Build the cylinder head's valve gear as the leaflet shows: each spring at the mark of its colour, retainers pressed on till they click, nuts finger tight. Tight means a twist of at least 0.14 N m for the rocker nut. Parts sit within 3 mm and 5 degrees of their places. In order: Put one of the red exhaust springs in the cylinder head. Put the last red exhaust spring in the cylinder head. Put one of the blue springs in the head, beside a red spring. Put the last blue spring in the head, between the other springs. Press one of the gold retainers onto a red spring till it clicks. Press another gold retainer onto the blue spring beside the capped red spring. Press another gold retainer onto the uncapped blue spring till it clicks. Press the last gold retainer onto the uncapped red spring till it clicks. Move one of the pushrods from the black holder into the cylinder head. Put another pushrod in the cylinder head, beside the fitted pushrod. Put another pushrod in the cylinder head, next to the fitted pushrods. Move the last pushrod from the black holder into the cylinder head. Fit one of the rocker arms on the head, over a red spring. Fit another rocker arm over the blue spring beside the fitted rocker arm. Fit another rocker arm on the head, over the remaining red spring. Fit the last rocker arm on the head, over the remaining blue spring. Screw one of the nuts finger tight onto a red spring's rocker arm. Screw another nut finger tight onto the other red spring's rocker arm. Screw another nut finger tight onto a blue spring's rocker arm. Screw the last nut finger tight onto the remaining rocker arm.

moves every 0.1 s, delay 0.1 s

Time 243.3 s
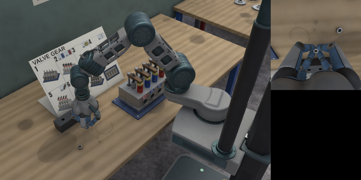C541 R450732461499600500400499503013t500485657i516500657m500516657r484500657e506625472

R524469521500464499500
R524472520500463499500
R523475519500464499500
R522476519500464499500
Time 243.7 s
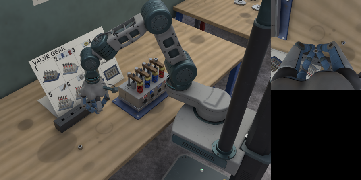C541 R460719470499600500413499451013t500485657i516500657m500516657r484500657e520618481

R521477518500464499500
R521479518500464499500
R521479518501464499500
R521479518501464499500
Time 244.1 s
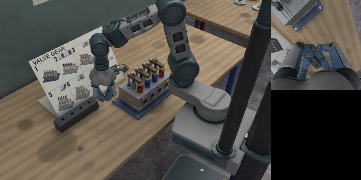C541 R470708479500600500457500410013t500485657i516500657m500516657r484500657e536614489

R520479518500464500500
R520480518500464500500
R522480519500464499500
R523480520500464499500
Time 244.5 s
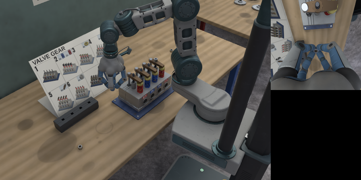C541 R478700486499600500503500400013t500485657i516500657m500516657r484500657e545612493

R524480521500464499500
R526480522500464499500
R527482524500466500500
R528485524500469500500
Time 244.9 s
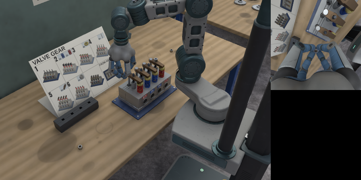C541 R489691496500600500554500416013t500485657i516500657m500516657r484500657e558612498

R525494521500474499500
R518506516501480499500
R511513510501487500500
R505513504500492500500
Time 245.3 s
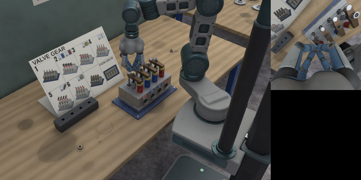C541 R499691504500600500581500441013t500485657i516500657m500516657r484500657e570612501

R501510501500495500500
hold
hold
hold
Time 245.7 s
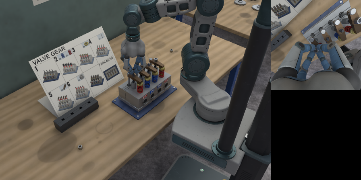C541 R499694504500600500584500445013t500485657i516500657m500516657r484500657e569612501

hold
R500500500
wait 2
R500501500
R500503501
R500504501t500507496i490500495
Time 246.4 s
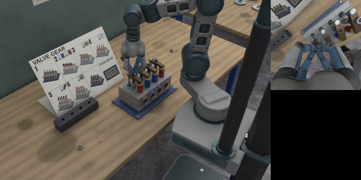C541 R499694505500600500583500445013t500485657i516500657m500516657r484500657e569612501

R500505500
R500505500
R500505500
R500505500
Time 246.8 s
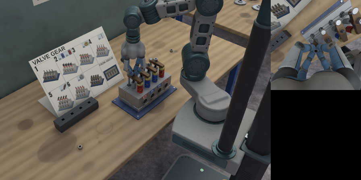C541 R499696505500600500583500445013t500485657i516500657m500516657r484500657e569612501

R500505500
R500504500
Rm500488493
hold
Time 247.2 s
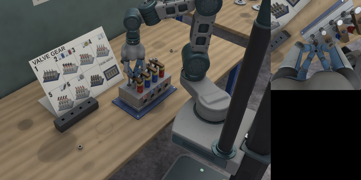C541 R499698505500600500583500445013t500485657i516500657m500516657r484500657e568612501

hold
R500500500500513500500t500508496i487500494m500486492r514500493
R500500500500528500500m500485492
R500501500500541500500r515501492
R501500500500551500500e500500500
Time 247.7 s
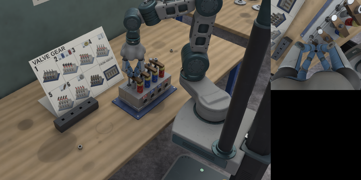C541 R499698505500600500565500424013t500485657i516500657m500516656r484500657e568612501

R501500500500555500500i487501493
R501501500500556500500
R500500500500557500500
R501500500499557500500
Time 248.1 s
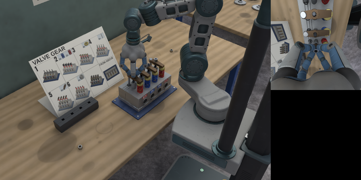C541 R499698505500600501477500403013t500485657i516500657m500516656r484500657e568612500

R501500500499556500500
R500500500500556500500
R500500500500556499500
R500500500500556500500
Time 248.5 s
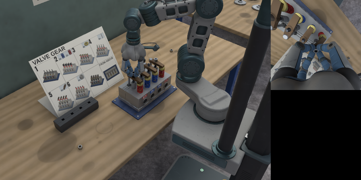C541 R499698505500600500417500444013t500485657i516500657m500516656r484500657e568612498

R500501500500556500500
R500500500500556500500
R500500500500556500500
R500500500500556500500
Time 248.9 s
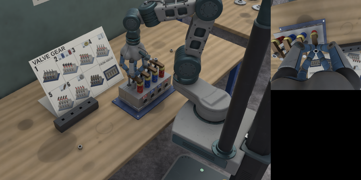C541 R499698505500600500403500524013t500485657i516500657m500516656r484500657e568613494

R500500500500556500500e498501492
R500500500500556500500
R500500500500557500500
R500500500500557500500
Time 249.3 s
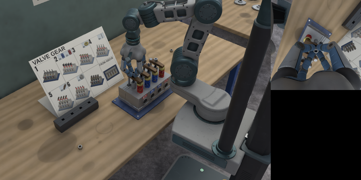C541 R499698504500600500454500589013t500485657i516500657m500516656r484500657e567613490

R500500500500556501500
R500500500500556501500
R500500500500556500500
R499500500500556499500e494500487
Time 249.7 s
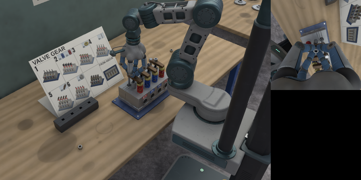C541 R499698504500600500537500593013t500485657i516500657m500516656r484500657e565614483

R500500500501556500500
R500500501501556500500
R500500501500556500500
R500500501500555500500
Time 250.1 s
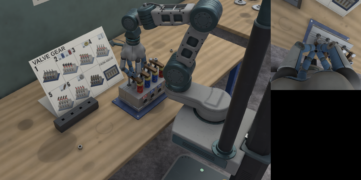C541 R499699505500600500597500524013t500485657i516500657m500516656r484500657e562614475

R500500501501547500500
R500500500501536500500
R500500500500520500500e494500490
hold
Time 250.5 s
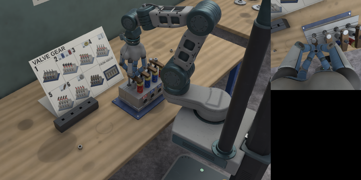C541 R499699505500600500596500472013t500485657i516500657m500516656r484500657e560614470

hold
hold
R500500500500497500500t500504498i493500497m500492496r508500496
R500500501500493500500t500500499i501500500m500501500r501500500e497499497
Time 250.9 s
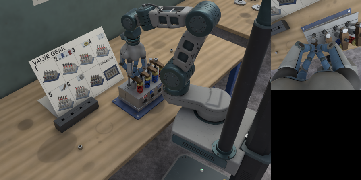C541 R499699505500600500596500471013t500485657i516500657m500516656r484500657e559614469

R500500501500483500500t500498500i502500500m500502500r498500500
R500501500500472500500t500496500i504500500m500504500r496500500
R501501500500459500500
R501500500500448500500
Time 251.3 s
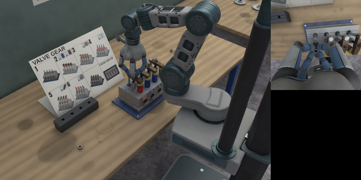C541 R499699505500600500600500503018t500482656i519500657m500519657r481500658e559614469

R500499500500445500500m500501500r498500500
R500500500500447500500t500498500i501500500
R500500500500446500500t500498501i501500500m500501501e509500518
R500500500500444500500
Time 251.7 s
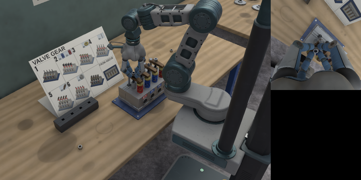C541 R499699505500600500567500574022t500479657i521500657m500521657r479500658e562614475

R500499501499443500500
R500500500499442500500i501500500
R500500500500442500500
R500500500500443500500
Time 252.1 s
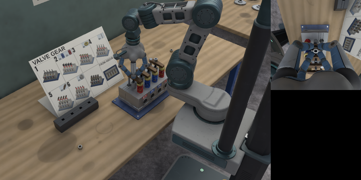C541 R499699505500600500486500599025t500478658i522500657m500522658r478500658e565614483

R500500500500443500500
R500500500500443500500
R500499500500443500500
R500499500500442500500
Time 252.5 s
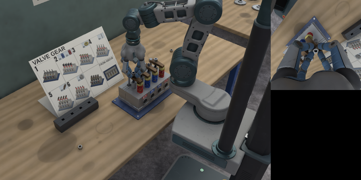C541 R499699505500600500416500554025t500478658i522500657m500522658r478500658e567613489

R500500500500442499500
R500500500500443499500
R500500500500443500500
R501500500500442500500
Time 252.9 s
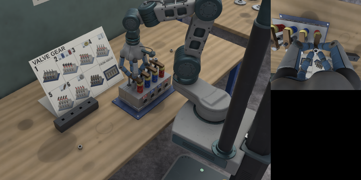C541 R499698505500600500404500471025t500478658i522500657m500522658r478500658e567612494

R501500500500442500500
R500500500500443500500
R500500500500443500500
R500500500500443500500
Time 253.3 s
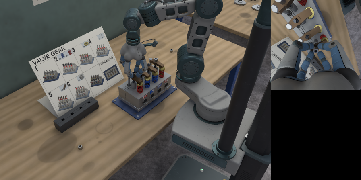C541 R499698505500600500471500404025t500478658i522500657m500522658r478500658e568612498

R500500500500443500500
R500500500500442500500
R500499500500442500500
R500500500500443500500
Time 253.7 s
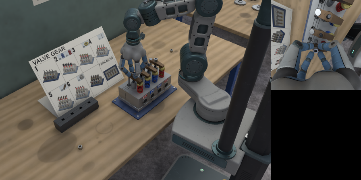C541 R499698505500600500545500411025t500478658i522500657m500522658r478500658e568612500

R500500500500450500500
R500500500500461500500
R500500500500476500500
hold
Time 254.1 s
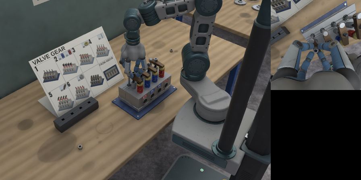C541 R499699504500600500591500458025t500478658i522500657m500522658r478500658e568612501

hold
hold
R500500500500503500500t500505500i496500500m500495500r505500500
R500500500500508500500
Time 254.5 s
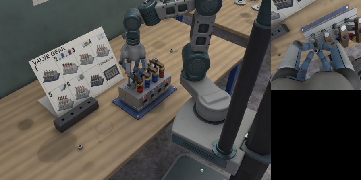C541 R499698505500600500592500461025t500478658i522500657m500522658r478500658e568612501

R500500500500518500500t500505500m500495500r505500500
R500500500500528500500t500501500i496500501m500495500r505500500
R500500500500541500500i496500501m500499500r505500500
R500500500500552500500i495500500r501500499
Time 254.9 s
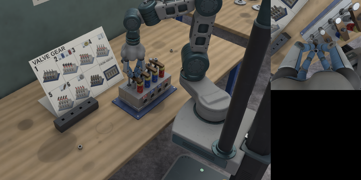C541 R499698504500600500568500427017t500482658i518500658m500517658r483500658e568612501

R500500501500557500500t500504499i497500498m500496498r504500498
R500501500500558500500t500507497i491500495m500489495r510500495
R500501500500558500500t500510495i486500492m500484492r516500492
R500500500500557500500t500510494i485500491m500483491r518500490
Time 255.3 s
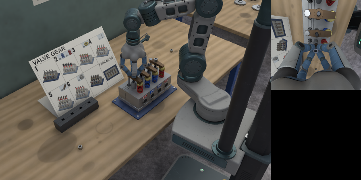C541 R499699505500600500488500401013t500484657i516500657m500516658r484500658e568612498

R500500500500557500500t500510495i485500492r517500491
R500500500500558500500e499500497
R500499500500558500500
R500499500500557500500
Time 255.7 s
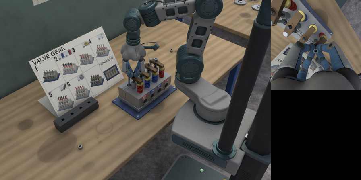C541 R499699505500600500423500436013t500484657i516500657m500516657r484500658e568612497

R500500500500558500500
R500500500499558500500
R500499500499557500500
R500499500500557500500
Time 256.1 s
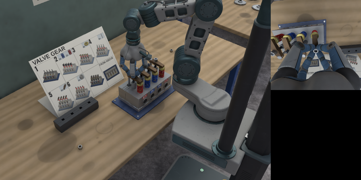C541 R499699505500600500402500518013t500484657i516500657m500516657r484500658e567612493

R500500500500558500500
R500500500500558500500
R500499500500557500500
R500499500500557500500
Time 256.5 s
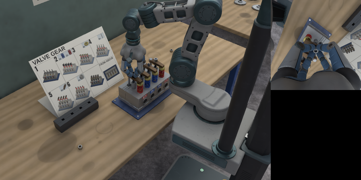C541 R499699505500600500450500586013t500484657i516500657m500516657r484500658e566613488

R500500500500558500500
R500500500500558500500
R500499500500557500500
R500500500500557500500
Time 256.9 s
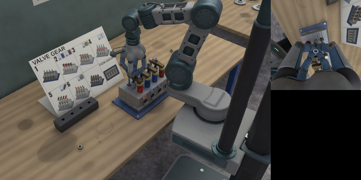C541 R499699505500600500534500594013t500484657i516500657m500516657r484500658e564614481

R500500500500558500500e495501486
R500499500501558500500
R500500500501557500500
R500500500500556500500i487500493
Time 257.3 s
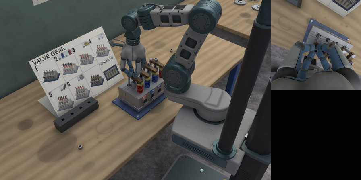C541 R499699505500600500594500535013t500484657i516500657m500516657r484500658e561614474

R500499500500548500500
R500499500500537500500e491499485
R500500500501521500500
hold
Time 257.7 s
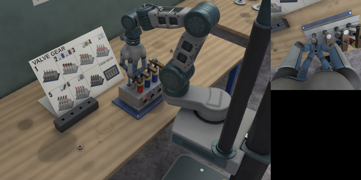C541 R499699505500600500596500471013t500484657i516500657m500516657r484500658e557614467

hold
R500499500500496500500t500507497i490500495m500488494r513500494
R500499500500492500500t500502499i497500498m500496498r504500498e497500496
R500500500500482500500t500499500i501500500m500501500r499500500
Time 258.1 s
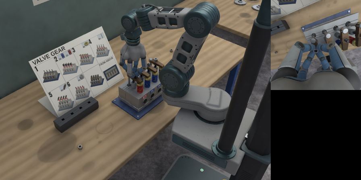C541 R499699505500600500596500473013t500484657i516500657m500516657r484500658e557614466

R500500500500472500500t500497500i503500500m500503500r497500500
R500500501500459500500t500495500i504500500m500504500r495500500
R500500500500448500500
R500500500500443500500t500498500
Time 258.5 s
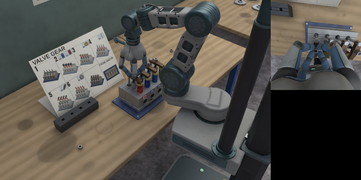C541 R499699505500600500598500522021t500480657i520500657m500519658r481500658e558614468

R501500500500443500500m500502500r498500500
R500500500500445500500i501500500
R500500500499446500500e508500519
R500500500499446500500t500499500
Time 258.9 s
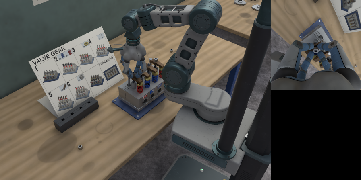C541 R499699504500600501548500588024t500479657i521500657m500522658r478500658e562614474

R500499501500444500500
R500499500500443500500
R500500500500443500500
R500500501500443500500
